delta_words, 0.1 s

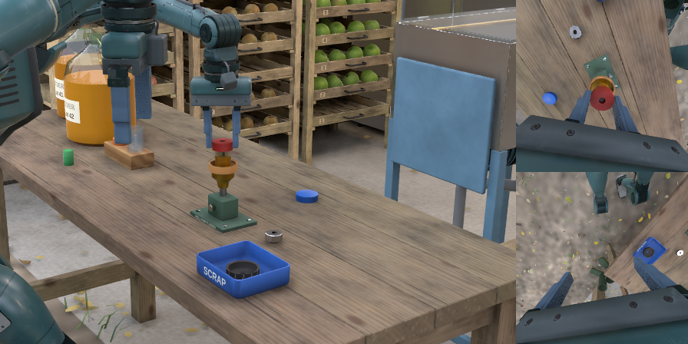R -159 295 1088, 1 100 0, 9 0 100, 110. L -62 462 1571, 2 100 -1, -100 2 2, 39. Base. Camera 622, 0 32 95, 100 -1 0

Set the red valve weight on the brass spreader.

R right 1 away 1 tipaway 0 L right 1 down 4 near 2 tipleft 1 close 10 B500500500
